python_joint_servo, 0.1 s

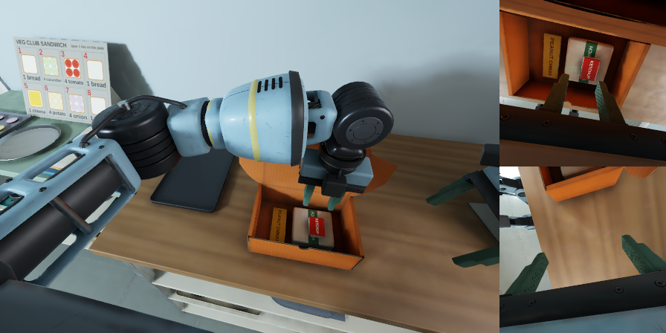R joints 115 72 -86 116 107 -80 -46, 430 -295 149, 1 35 -94, 100 -1 1, 110. L joints 110 0 -82 84 85 -98 83, 456 -74 128, 2 1 -100, -1 -100 -1, 40. Torso joints 438. Base. Camera 175 16 491, 69 14 -71, 20 -98 0
right.servo_j([1.999, 1.249, -1.505, 2.019, 1.865, -1.394, -0.800])
right.gripper.move(0.110)
left.servo_j([1.920, 0.005, -1.438, 1.467, 1.482, -1.706, 1.440])
left.gripper.move(0.040)
torso.move(0.438)
base.move(0.000, 0.000, 0.000)

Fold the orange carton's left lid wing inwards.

right.servo_j([1.997, 1.248, -1.506, 2.018, 1.863, -1.392, -0.799])
left.servo_j([1.909, 0.197, -1.395, 1.731, 1.428, -1.628, 1.287])
torso.move(0.439)
